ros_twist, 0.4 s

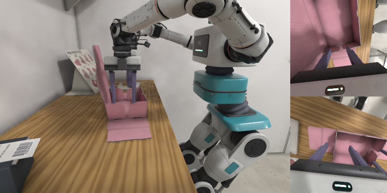R 490 -13 106, 8 2 -100, -15 99 1, 88. L 496 200 86, 2 0 -100, -100 -5 -2, 65. Base. Camera 422 812 290, -2 -95 -30, -100 2 -1

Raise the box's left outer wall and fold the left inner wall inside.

right_twist: {linear: {x: 0.047, y: -0.041, z: -0.003}, angular: {x: -0.02, y: 0.17, z: -0.21}}
right_gripper: {position: 0.060}
left_twist: {linear: {x: 0.000, y: 0.000, z: 0.000}, angular: {x: 0.00, y: 0.00, z: 0.00}}
left_gripper: {position: 0.065}
cmd_vel: {linear: {x: 0.000, y: 0.000}, angular: {z: 0.000}}
